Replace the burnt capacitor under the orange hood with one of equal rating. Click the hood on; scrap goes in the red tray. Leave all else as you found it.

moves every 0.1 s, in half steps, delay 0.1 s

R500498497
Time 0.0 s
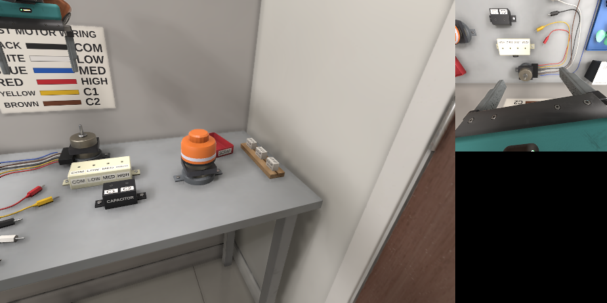C527 R401525387500600500418500443110

R508498499500502500500
R520502499500506500467
R548508502500514500500
R576514506502524501500
R603520507502534501500
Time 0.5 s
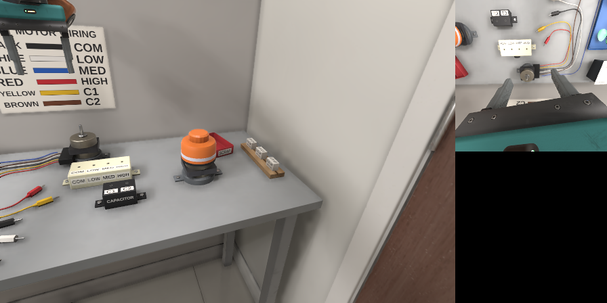C527 R404525387500600500416500445077

R616524509500542500500
R623524510501548498500
R624524511501552498500
R626524511501556498500
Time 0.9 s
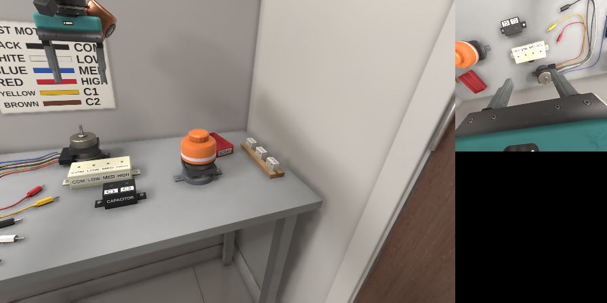C527 R423529389499600500406499466077

R626526510499560498500
R626526510498560498500
R626526511500560498500
R626526510500560498500
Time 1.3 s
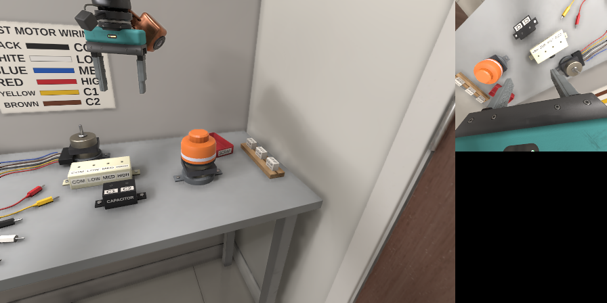C527 R445534391499600500400499500077

R625526511500558498500
R624528510500558498500
R623534510499560498500
R610542509501554497500
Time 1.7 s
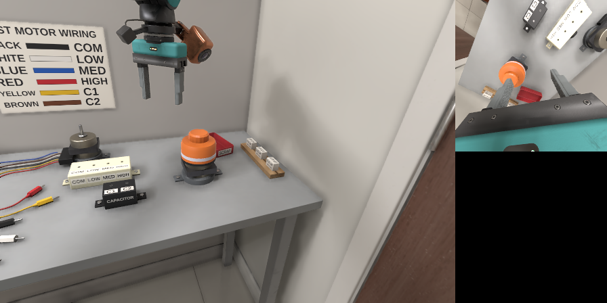C527 R464538393499600500405499531077

R592550507501542497500
R561550506501526497500
R532544500
R512528499
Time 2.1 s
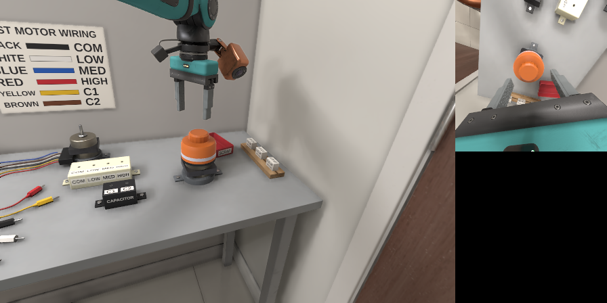C527 R483547395500600500419500559077

R500512497500502500500
hold
hold
R500498497
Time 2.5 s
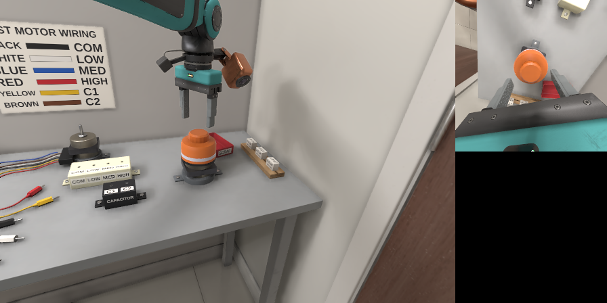C527 R485551395500600500421500561077

hold
hold
R499496496
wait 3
R500498497
R502508499
R503520498
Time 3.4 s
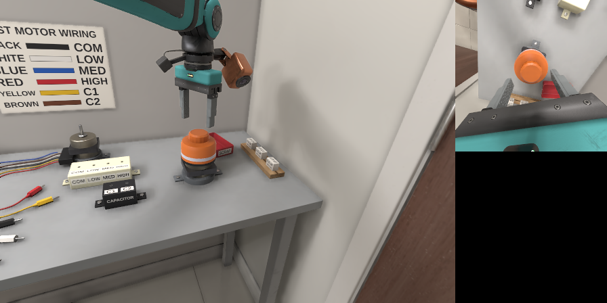C527 R485551395500600500421500561077

R504540499
R504550499
R502546499
R500534497
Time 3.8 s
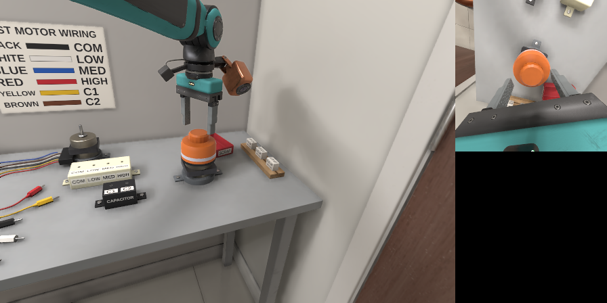C527 R485557395500600500421500561077

R499518498
hold
R499500498
hold
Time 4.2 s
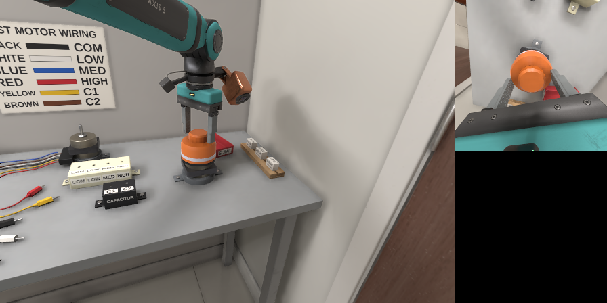C527 R486562395500600500421500561077

R499496496500500500460
R500496497500500500460
R500498497500500500460
R500498497500500500460
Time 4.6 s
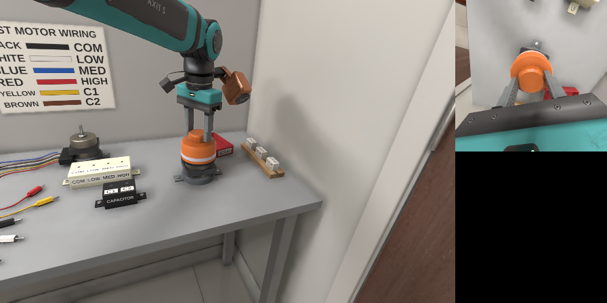C527 R485562395500600500421500561053

R500498497500500500490
R500498497500500500490
R500498497500500500490
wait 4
R500484497
R500470497
R501450494
R500440490
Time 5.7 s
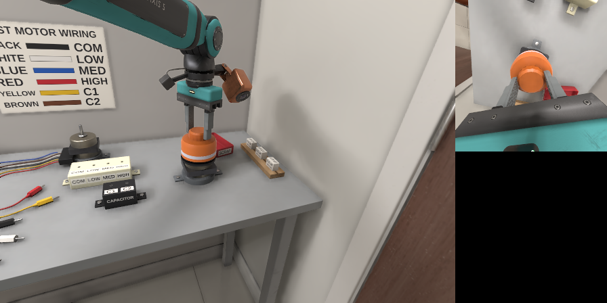C527 R486559395500600500421500561052

R499432466
R498434438
R496452407
R496476387
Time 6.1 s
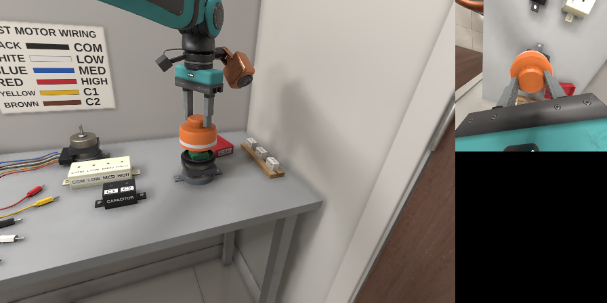C527 R485549389500600500421500561052

R497510378
R496536384
R496570407
R497594434
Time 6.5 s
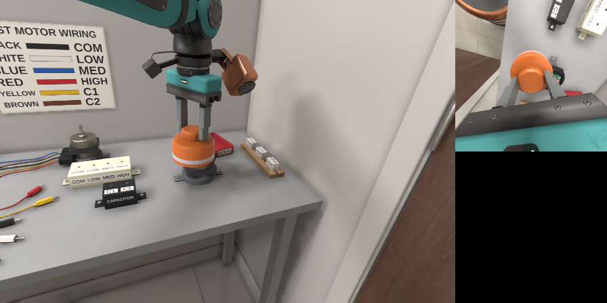C527 R485550371500600500421500561052

R500610464
R501610484
R498592494
R498570497
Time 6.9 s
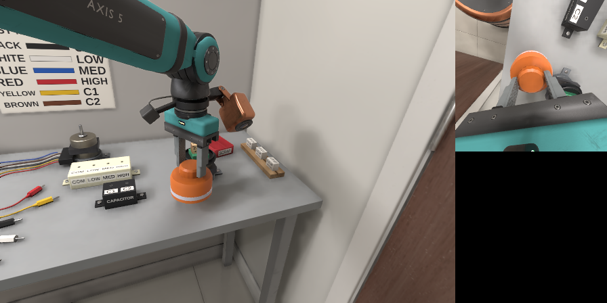C527 R485568363500600500421500561052

R498546497
R500530497
hold
hold
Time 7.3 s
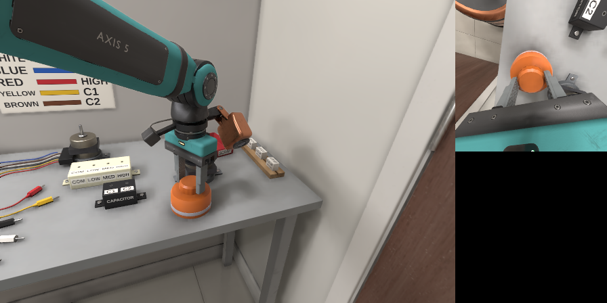C527 R485579363500600500421500561052

hold
R500498497
hold
hold
R499498498
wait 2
R500498497
hold
R500498497500500500525
hold
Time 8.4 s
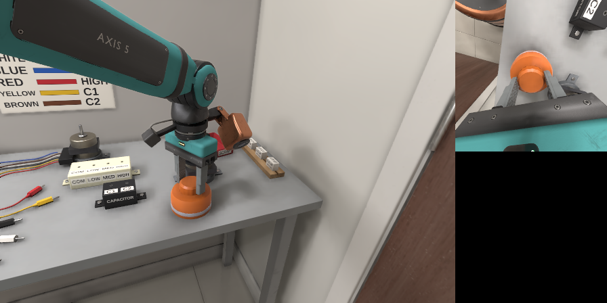C527 R485579363500600500421500561052

hold
hold
R499494498
R499482498
R500468503502500499500
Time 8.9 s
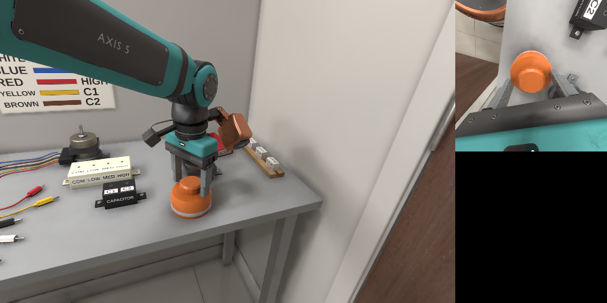C527 R485579363500600500421500561077

R500446513502506499500
R502432532502516499500
R502428564500534500500
R505438595500550500500
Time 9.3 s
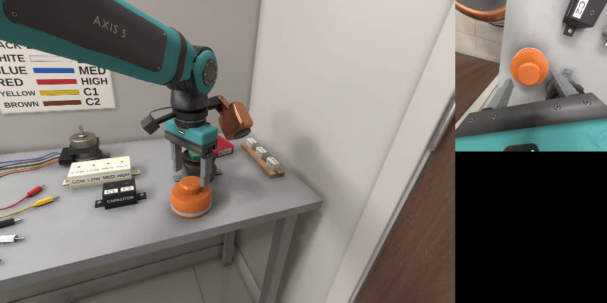C527 R485573364500600500422500563077

R505452616499558501500
R504464620500558500461
R503476605502548501500
R501488584502536501500
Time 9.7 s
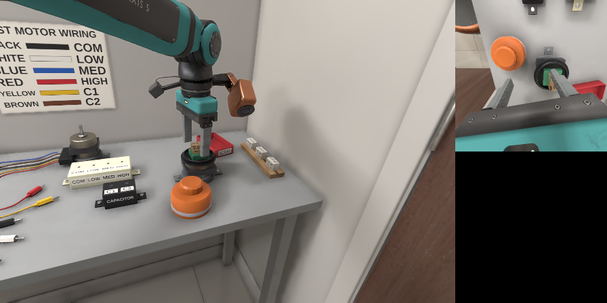C527 R486562383500600499447501585069

R500502552502520501500
R501512527500510500500
hold
hold
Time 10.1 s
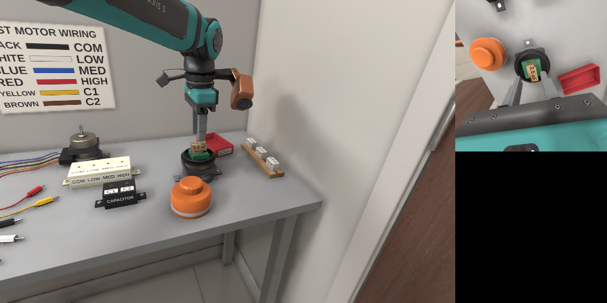C527 R486562395500600500461500592038

hold
R499500497
R499508497502502501500
R499518497
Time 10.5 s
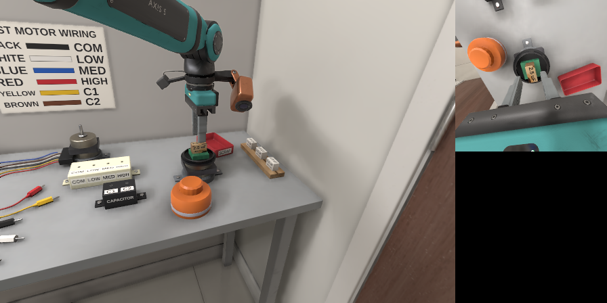C527 R486563395500600500462500592038

R499532497500504500500
R500540500
R500538500
R500528500
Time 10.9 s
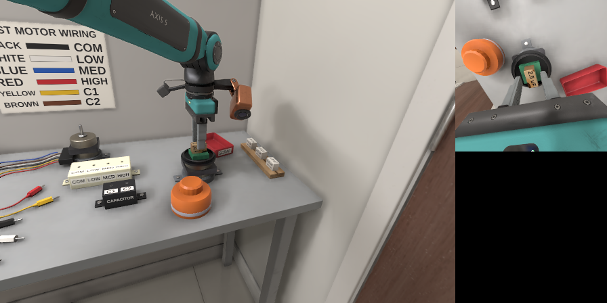C527 R486568395500600500463500593038

R499514497
hold
hold
hold
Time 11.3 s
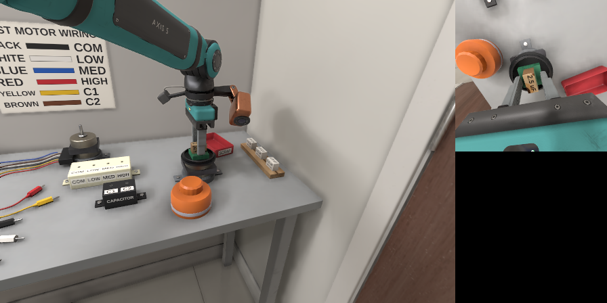C527 R486572396500600500463500593038

R501496498500500500462
hold
hold
hold
R499498497
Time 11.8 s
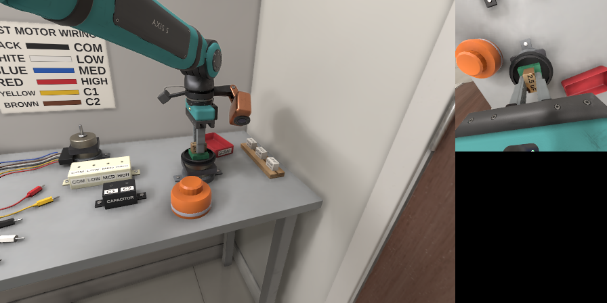C527 R486572396500600500463500593019

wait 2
R499484497
R501470498
R501456503502502501500
R506448513503504499500
R515466543503514499500
R525490576500524500500
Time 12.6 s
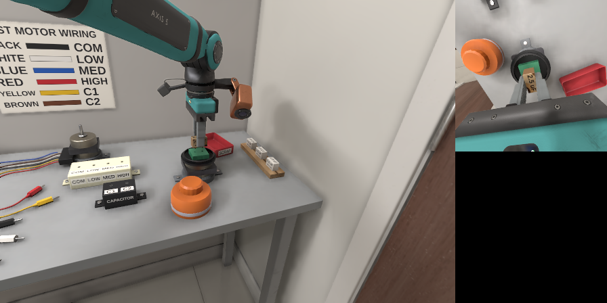C527 R486566396500600500464500593019

R533508605499536502500
R539518619500544500500
R541524624500550500500
R541532621500552500500
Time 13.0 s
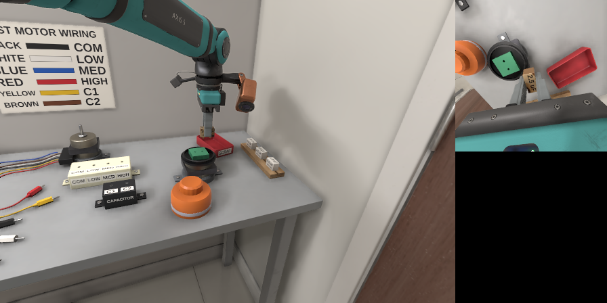C527 R491566412500600500482500598019

R535542608502544500500
R530552589502534500500
R519550555502522500500
R508540525
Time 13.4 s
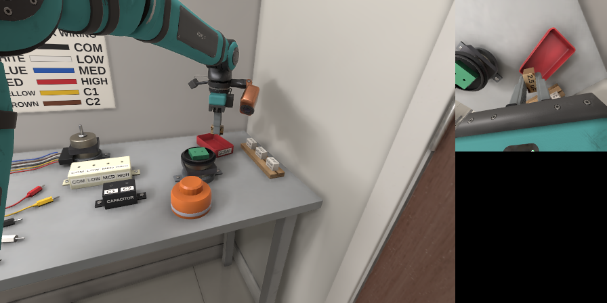C527 R498573432500600500510500600019

R502522504
hold
hold
hold
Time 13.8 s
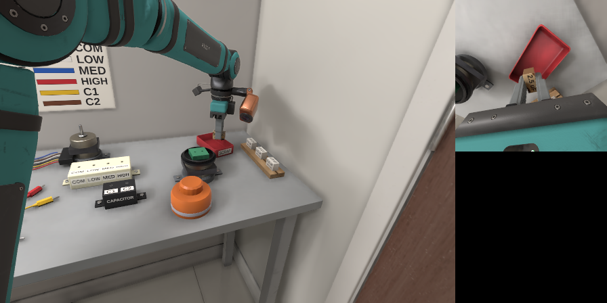C527 R499579436500600500515500599019

R500508498
R500522498
R500536498
R500544498
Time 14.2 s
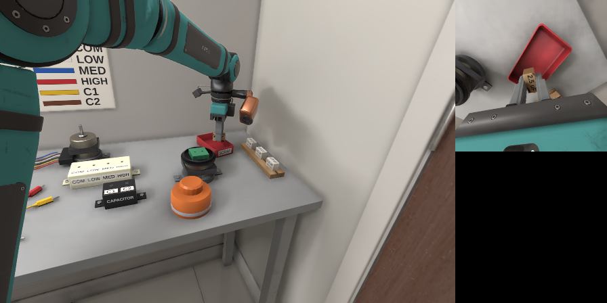C527 R499582436500600500515500599019

R499538496
R500528498
hold
R500504498500500498516
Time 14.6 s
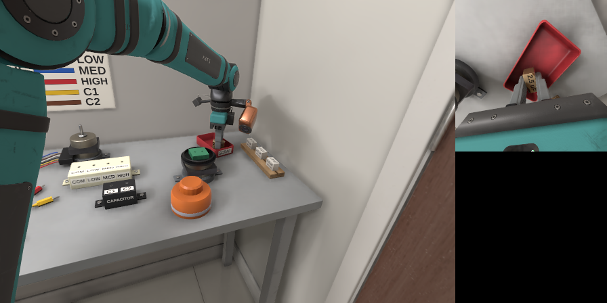C527 R499588436500600500515500599019

hold
R498500498500500500500
hold
hold
hold
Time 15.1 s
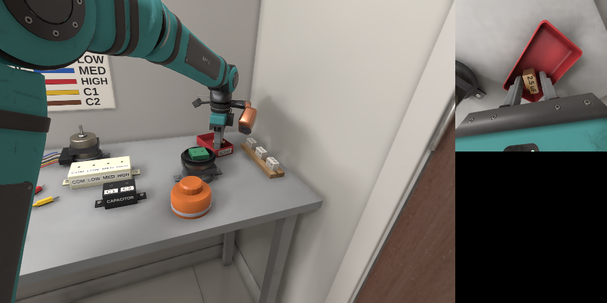C527 R499589436500600500515500599035

hold
hold
R500494498
hold
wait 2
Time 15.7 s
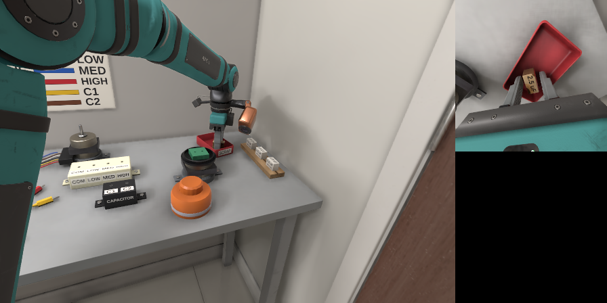C527 R499589436500600500515500599035

R500484498
R499470496
R507450493500506500500
R518440483500514500500
R544440469500532500500
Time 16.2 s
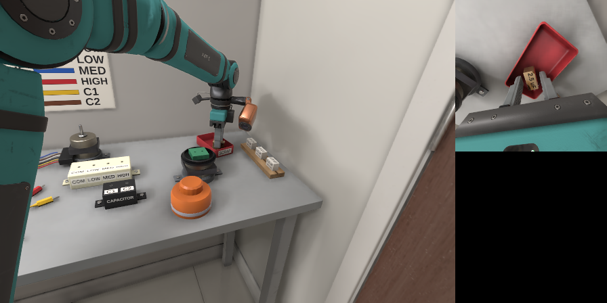C527 R499585435500600500515500599035

R568448449500550500500
R588462437500564500500
R597472430500572500503
R600478429500572500500
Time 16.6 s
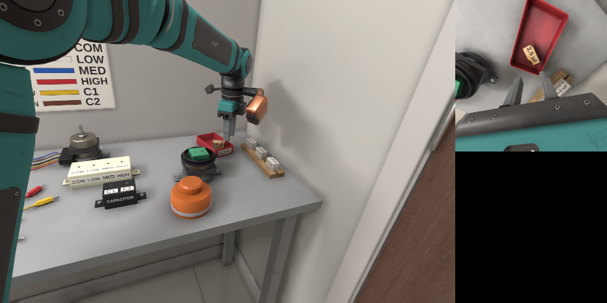C527 R509576429500600500540500592035

R601482427500574500500
R599488428500574500500
R596496430499576499500
R586508439499564499500
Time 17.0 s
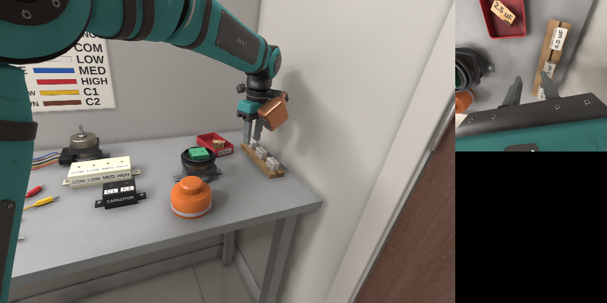C527 R524573418499600500572500570038

R570520449498548499500
R545528467500528500500
R521526483500514500500
R505516493
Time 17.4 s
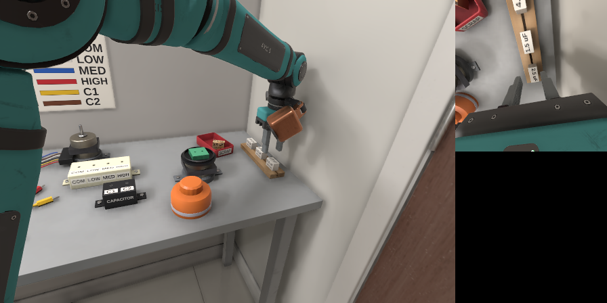C527 R539575408500600500592500539038

hold
R499500497
hold
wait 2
R500504496
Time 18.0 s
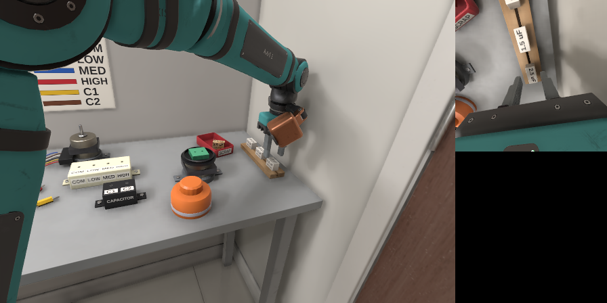C527 R540579407500600500593500536038

R500514496500502500500
R500528496
R501538496
R501534496
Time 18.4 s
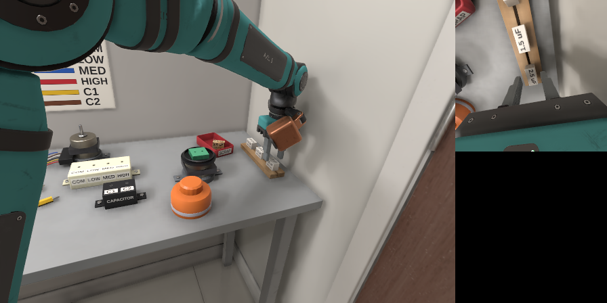C527 R540582407500600500594500535038

R501526496
hold
hold
hold
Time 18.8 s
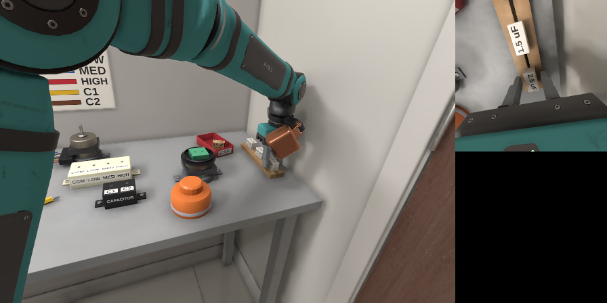C527 R540587407500600500594500535038

R499496497501500498462
hold
hold
hold
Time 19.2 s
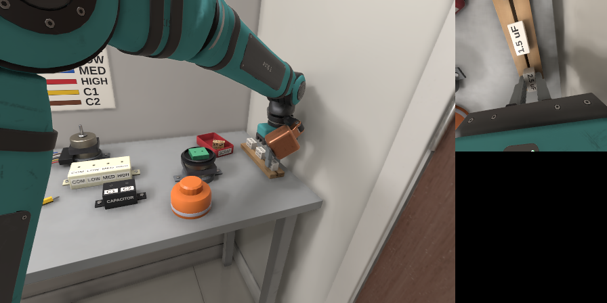C527 R540587406500600500594500535019

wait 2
R501486498
R497470497
R487450495500490500500
R469438493500478500500
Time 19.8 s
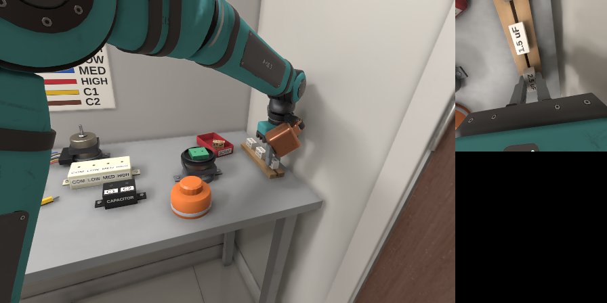C527 R540584406500600500594500535019

R441438486500450500500
R418444483500426500500
R397452477500408500500
R389458475500400500500
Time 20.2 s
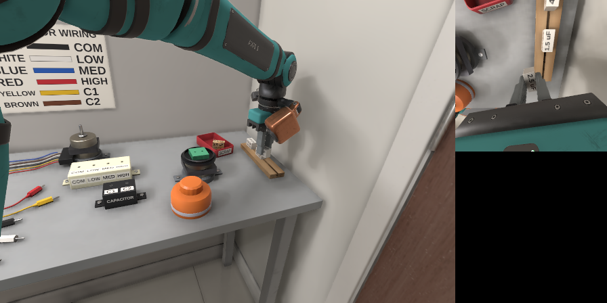C527 R532575405501600500582500557019

R384462475499398501500
R383464473501398502500
R381466474501398502500
R382466472501400502500
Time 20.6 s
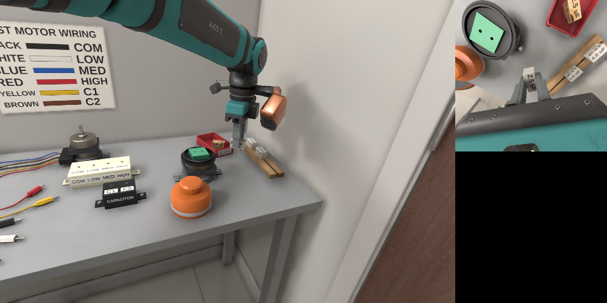C527 R510568401500600500528500596019

R391470476500406500500
R403478479500418500500
R423490483500442500500
R444502486500466502500
